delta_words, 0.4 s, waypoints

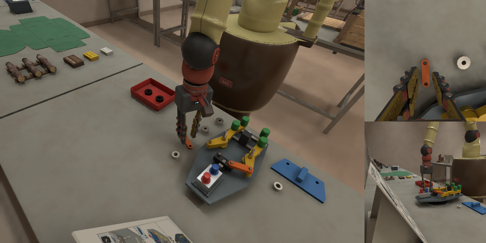R 55 461 415, 0 100 0, 92 0 39, 29. Base. Camera 504, 6 70 71, 100 -8 0

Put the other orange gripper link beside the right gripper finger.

R right 2 down 19 away 1 tipaway 0 B500500500
